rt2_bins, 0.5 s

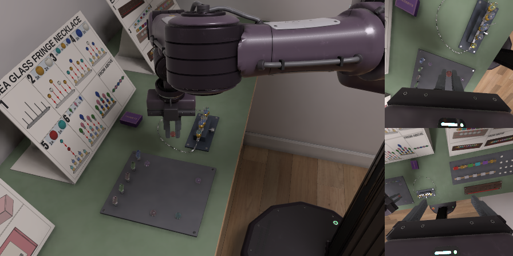R 539 -165 360, 0 0 -100, 0 -100 0, 110. L 472 172 107, 0 0 -100, -93 -36 0, 13. Camera 206 757 724, 25 -68 -68, -94 -35 1

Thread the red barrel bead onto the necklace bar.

0 128 127 128 128 128 128 0 107 42 138 128 128 85 254
